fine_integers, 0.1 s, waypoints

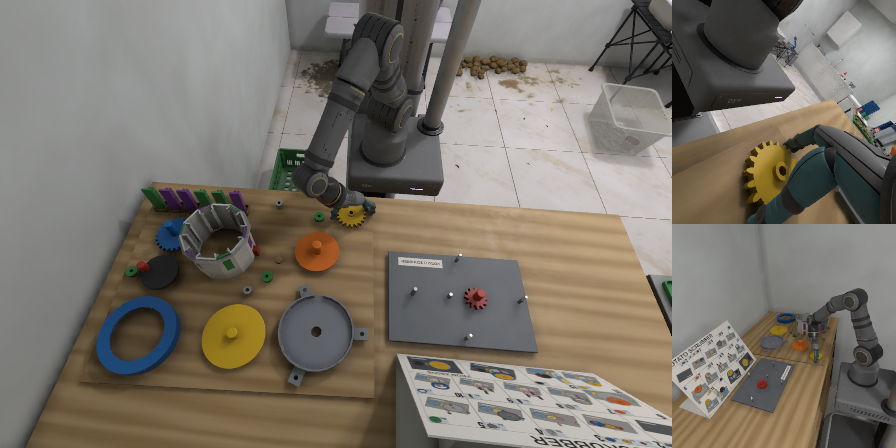R 324 -84 860, -1 -1 -100, -30 95 0, 81, tips 13 -12 102, 17 86 105, 3 92 104. Base. Camera 830 -87 1621, -53 -4 -85, -8 100 0
32352,-8355,86028,4773,-30992,81,8060,1259,-1250,10212,1739,8627,10513,329,9179,10403,0,0,0

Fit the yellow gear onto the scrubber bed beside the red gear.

32293,-8393,86059,4774,-31074,-44,8060,1254,-851,10338,1752,8398,10482,327,8820,10515,-3,3,0
